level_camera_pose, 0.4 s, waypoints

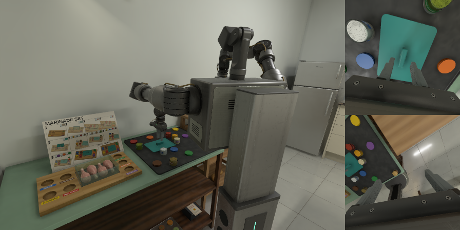R 377 223 1309, 0 100 0, 95 0 31, 110. L -79 551 1180, -1 100 0, -60 0 80, 41. Base. Camera 1402, 1 30 95, 100 -3 0
R594556577500600500595500531110 L480638545499600500440500580041 B500500500

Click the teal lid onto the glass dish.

L480648545500600500439500579041
